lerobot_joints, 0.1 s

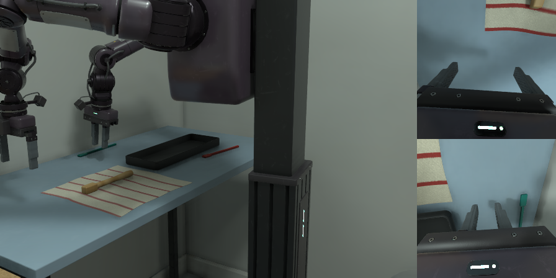R joints 93 31 -117 83 -62 -1 60, 561 -183 67, 13 -2 -99, 98 -13 13, 32. L joints 102 31 -121 86 -66 12 45, 535 189 111, 0 0 -100, -99 17 0, 110. Torso joints 760. Base. Camera -403 1057 461, 40 -88 -24, -91 -42 -1
{"right_j1.pos": 93.3, "right_j2.pos": 30.7, "right_j3.pos": -116.8, "right_j4.pos": 82.7, "right_j5.pos": -61.9, "right_j6.pos": -1.1, "right_j7.pos": 60.1, "right_grip.pos": 29, "left_j1.pos": 101.9, "left_j2.pos": 31.3, "left_j3.pos": -121.0, "left_j4.pos": 86.2, "left_j5.pos": -66.1, "left_j6.pos": 11.6, "left_j7.pos": 45.1, "left_grip.pos": 100, "t1.pos": 759.6, "forward.pos": 0.0, "left.pos": 0.0, "turn_left.pos": 0.0}

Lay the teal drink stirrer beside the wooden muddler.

{"right_j1.pos": 93.4, "right_j2.pos": 32.3, "right_j3.pos": -117.9, "right_j4.pos": 76.0, "right_j5.pos": -59.7, "right_j6.pos": 1.0, "right_j7.pos": 52.2, "right_grip.pos": 29, "left_j1.pos": 101.9, "left_j2.pos": 31.3, "left_j3.pos": -121.0, "left_j4.pos": 86.2, "left_j5.pos": -66.1, "left_j6.pos": 11.5, "left_j7.pos": 45.1, "left_grip.pos": 100, "t1.pos": 759.7, "forward.pos": 0.0, "left.pos": 0.0, "turn_left.pos": 0.0}
